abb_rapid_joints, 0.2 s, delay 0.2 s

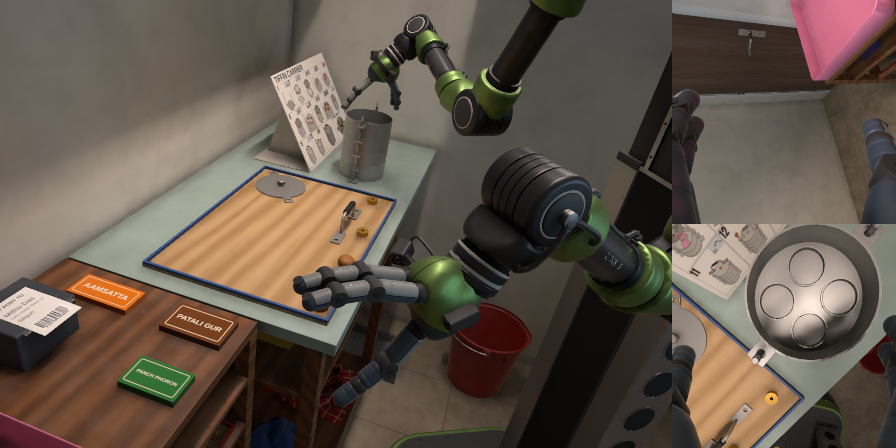R joints 82 17 96 44 -98 88, 243 -740 231, 11 -30 -95, -96 -29 -2, 126, tips 0 -82 141, 12 83 141, -12 83 141. L joints 11 -6 129 0 -92 0, 565 316 324, 92 19 -34, -33 -6 -94, 126, tips 0 75 145, 12 -74 147, -12 -74 147. Torso joints 749. Base. Camera 672 670 663, -22 -84 -49, -97 19 12
T_ROB_R: MoveAbsJ [81.6,16.9,96.1,43.8,-98.1,87.6], vmax, fine, tool0;
T_ROB_R: g_MoveTo 126.1;
T_ROB_R: Set_thumb [0.0,-82.0,141.5];
T_ROB_R: Set_index [11.5,82.7,141.3];
T_ROB_R: Set_middle [-11.5,82.8,141.3];
T_ROB_L: MoveAbsJ [11.3,-6.1,128.6,-0.1,-92.2,0.0], vmax, fine, tool0;
T_ROB_L: g_MoveTo 126.1;
T_ROB_L: Set_thumb [0.0,75.2,145.4];
T_ROB_L: Set_index [11.5,-74.1,146.5];
T_ROB_L: Set_middle [-11.5,-74.1,146.5];
Set_torso [748.6];
Set_base [0.0,0.0,0.0];

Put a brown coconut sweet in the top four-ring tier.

T_ROB_R: MoveAbsJ [75.3,6.0,106.8,44.2,-103.3,87.8], vmax, fine, tool0;
T_ROB_R: Set_thumb [0.0,-74.2,145.3];
T_ROB_R: Set_index [11.5,67.9,146.6];
T_ROB_R: Set_middle [-11.5,68.0,146.7];
T_ROB_L: MoveAbsJ [11.2,-6.1,128.7,-0.1,-92.2,0.0], vmax, fine, tool0;
Set_base [-0.1,-0.1,0.0];
